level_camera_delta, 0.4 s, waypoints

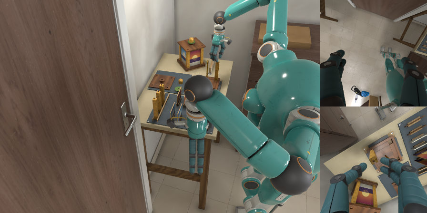R 284 931 1464, 1 100 -9, -69 -6 -73, 30, tips 0 -24 145, 12 23 147, -12 23 147. L 70 694 582, 0 100 1, 7 -1 100, 126, tips 0 75 145, 12 -74 147, -12 -74 147. Base. Camera 1111, -4 66 75, 100 5 0

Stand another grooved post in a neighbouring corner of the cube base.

R444438468502475502499t500500500i500500500m500499500 L500500500 B500500500
